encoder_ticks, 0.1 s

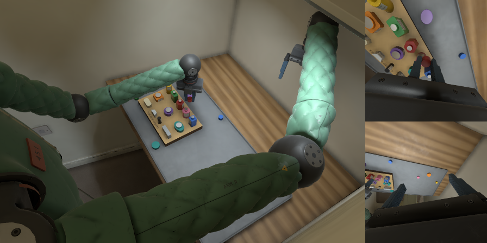R joints 73 15 -66 53 67 -110 13, 974 -127 367, -24 -12 -96, 35 -93 3, 110. L joints 21 18 -23 96 25 -107 65, 742 205 128, 1 0 -100, 64 -77 1, 23. Torso joints 939. Camera 234 -410 1085, 34 46 -82, 79 -61 -1
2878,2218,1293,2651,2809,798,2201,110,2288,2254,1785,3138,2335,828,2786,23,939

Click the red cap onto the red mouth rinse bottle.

2878,2218,1293,2650,2809,798,2200,110,2264,2283,1808,3168,2352,820,2773,0,939
